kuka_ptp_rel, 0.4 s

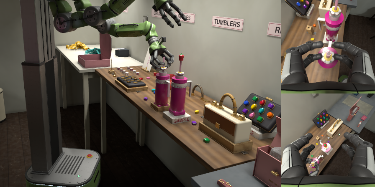R joints 11 19 73 39 140 105 -116, 716 -348 492, 66 -24 -71, -34 -94 0, 82, tips 19 -49 147, 18 49 147, -18 49 147, -18 -49 147. L joints -30 26 37 34 34 -65 84, 671 -214 245, 45 -54 -71, -76 -64 0, 23, tips 18 20 131, 18 -19 131, -18 -23 131, -18 23 132. Torso joints 828. Base. Camera 680 -1713 593, -9 94 -32, 99 10 3

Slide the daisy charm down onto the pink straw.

R: PTP_REL {A1 0.01, A2 0.07, A3 -0.07, A4 -0.05, A5 0.03, A6 -0.05, A7 0.02}
L: PTP_REL {A1 -0.01, A2 0.44, A3 -1.27, A4 -0.56, A5 -0.23, A6 1.59, A7 -0.98}
L: GRIP(22.7)
